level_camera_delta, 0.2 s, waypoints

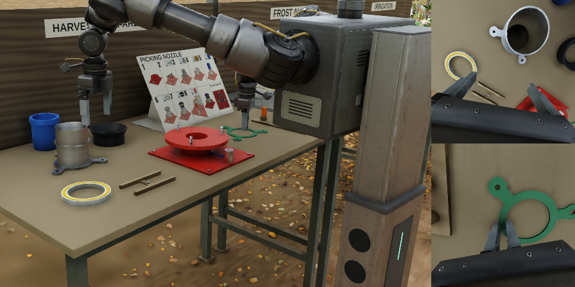R 131 553 1822, 0 100 0, -25 0 -97, 14. L -324 392 1353, 0 100 0, 29 0 96, 110. Base. Camera 565, 1 33 95, 100 -3 0

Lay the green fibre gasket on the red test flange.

R499491499500500500495 L500500501
